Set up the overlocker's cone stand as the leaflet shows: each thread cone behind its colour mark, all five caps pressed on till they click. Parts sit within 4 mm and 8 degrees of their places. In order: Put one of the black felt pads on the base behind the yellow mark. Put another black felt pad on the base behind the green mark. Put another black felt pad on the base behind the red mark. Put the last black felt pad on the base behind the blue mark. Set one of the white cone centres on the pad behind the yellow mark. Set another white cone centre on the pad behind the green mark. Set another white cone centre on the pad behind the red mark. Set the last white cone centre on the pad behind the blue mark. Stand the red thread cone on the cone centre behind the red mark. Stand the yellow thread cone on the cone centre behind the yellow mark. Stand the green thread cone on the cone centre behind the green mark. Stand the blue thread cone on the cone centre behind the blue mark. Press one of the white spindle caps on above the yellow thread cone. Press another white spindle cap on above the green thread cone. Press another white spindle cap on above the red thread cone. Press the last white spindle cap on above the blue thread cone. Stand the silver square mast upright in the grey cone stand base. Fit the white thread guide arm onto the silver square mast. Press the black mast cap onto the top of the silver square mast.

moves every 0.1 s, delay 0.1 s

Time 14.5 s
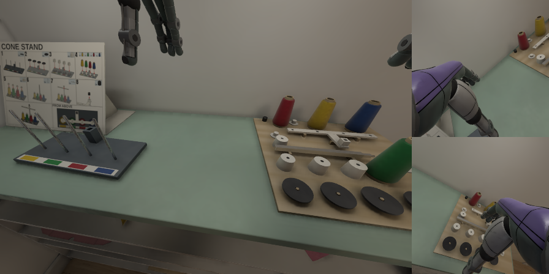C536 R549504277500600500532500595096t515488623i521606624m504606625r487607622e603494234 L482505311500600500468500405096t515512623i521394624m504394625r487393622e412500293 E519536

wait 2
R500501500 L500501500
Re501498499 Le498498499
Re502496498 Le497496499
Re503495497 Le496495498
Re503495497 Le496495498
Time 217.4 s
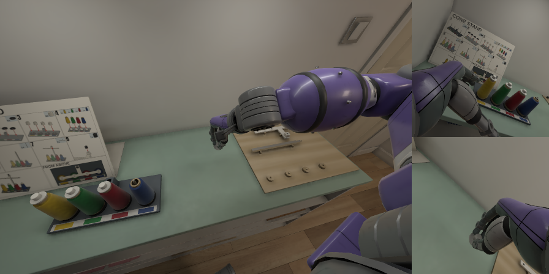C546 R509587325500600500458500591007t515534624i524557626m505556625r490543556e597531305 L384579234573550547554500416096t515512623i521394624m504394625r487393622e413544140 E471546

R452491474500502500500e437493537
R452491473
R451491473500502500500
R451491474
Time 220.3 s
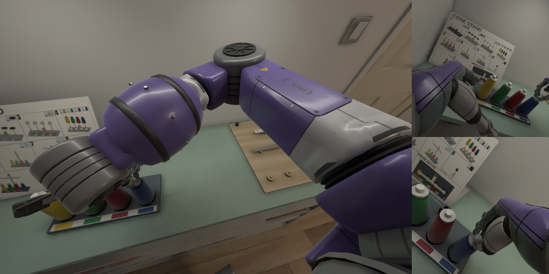C546 R451587294499600500465500593007t515533624i524556625m507556625r490543556e516528319 L384579234573550547554500416096t515512623i521394624m504394625r487393622e413544140 E471546

Rt501513496i499494498m499495498
R500500500
hold
hold
hold
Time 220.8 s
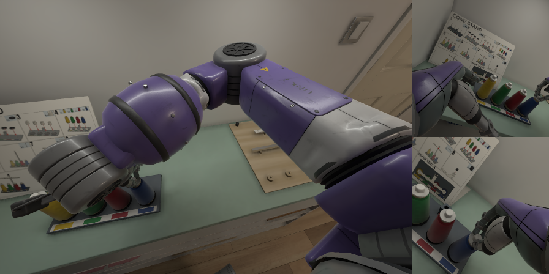C546 R451586293500600500464500593007t515534624i524556625m506556625r490543556e516528319 L384579234573550547554500416096t515512623i521394624m504394625r487393622e413544139 E471546

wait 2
R501500500t501506498i499497499m500498499
R501499500t500501500i500500501m500499500
R501498500t500499500i500501500m500501500
R501498500t500498500i500501500m500502500
R500497500t500498500i500502499
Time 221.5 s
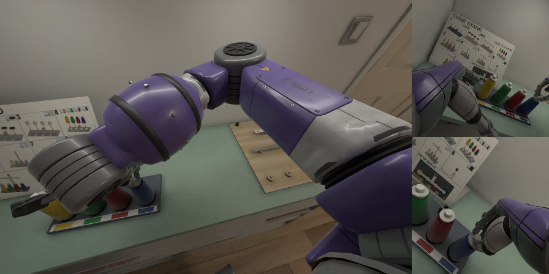C546 R451586293500600500464500593010t515532625i525558626m506557625r490543556e516528319 L384579234573550547554500416096t515512623i521394624m504394625r487393622e413544139 E471546

R500495500t500497500i500502499m500503500
R500487500t500492500i499510499m500510500r500499503
R503479502t500490500i499512500m500513500r500498506e504485500
R514479510500501500500t500493500r500498506e518474504
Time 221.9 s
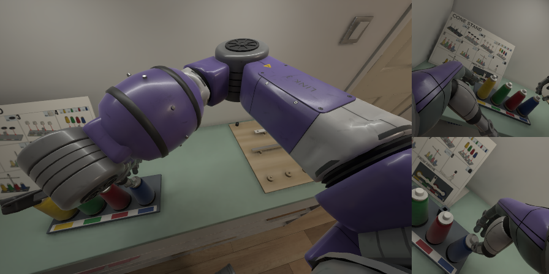C546 R451582293500600500464500593023t515526624i524565625m506564625r490542558e517526319 L384579234573550547554500416096t515512623i521394624m504394625r487393622e413544139 E471546

R528485519499501501500t500497500r500499505e537478509
R539495526499501502500r500500504e552493512
R544503529499502503500e561501511
R545507530
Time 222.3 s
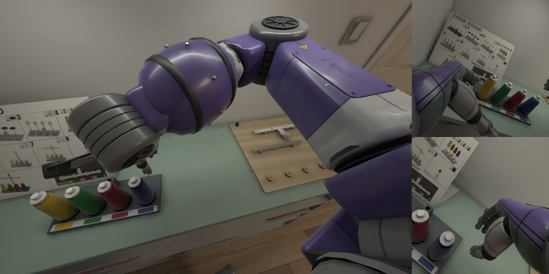C546 R464577302498600499466500594035t515521624i524571625m506572625r490540565e531519323 L384579234573550547554500416096t515512623i521394624m504394625r487393622e413544140 E471546

R545508530499501502500
R544509529499502502500
R545510529499502502500
R545510528499501502500
